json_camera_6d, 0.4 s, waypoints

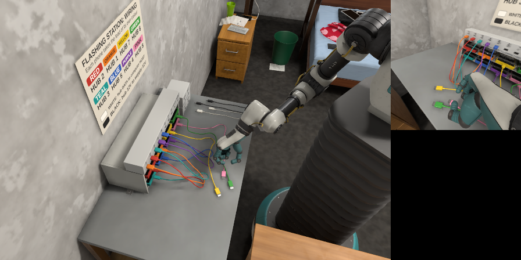R 122 131 1067, 4 93 38, -100 7 -6, 10, tips 17 29 106, 17 65 108, 6 44 74, -10 41 66, -21 39 59. Base. Camera 1768, 0 -65 -76
{"arm": {"position": [0.122, 0.131, 1.067], "rotation": [0.084, 0.372, -0.925, -0.996, 0.068, -0.062], "gripper": 0.010, "thumb": [0.017, 0.029, 0.106], "index": [0.017, 0.065, 0.108], "middle": [0.006, 0.044, 0.074], "ring": [-0.010, 0.041, 0.066], "little": [-0.021, 0.039, 0.059]}, "base": [0.000, 0.000, 0.000]}

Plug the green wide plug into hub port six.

{"arm": {"position": [0.128, 0.160, 1.094], "rotation": [0.185, 0.353, -0.917, -0.978, 0.155, -0.138], "gripper": 0.010, "thumb": [0.017, 0.029, 0.106], "index": [0.018, 0.065, 0.108], "middle": [0.006, 0.044, 0.074], "ring": [-0.010, 0.041, 0.066], "little": [-0.021, 0.039, 0.059]}, "base": [0.000, 0.000, 0.000]}
